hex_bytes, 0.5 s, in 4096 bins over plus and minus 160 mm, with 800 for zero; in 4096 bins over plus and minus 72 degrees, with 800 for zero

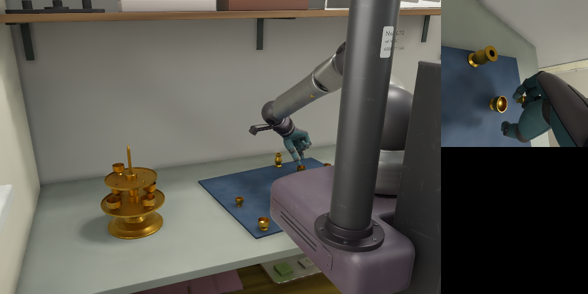R 279 501 1260, 39 91 -16, 40 0 92, 29, tips 15 17 124, 15 77 125, 6 44 74, -10 40 66, -21 39 59. Base. Camera 569, 0 34 94, 100 1 0

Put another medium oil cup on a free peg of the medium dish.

8AB87E969800800800D15801866801801793801800800800800800800800800800800800800
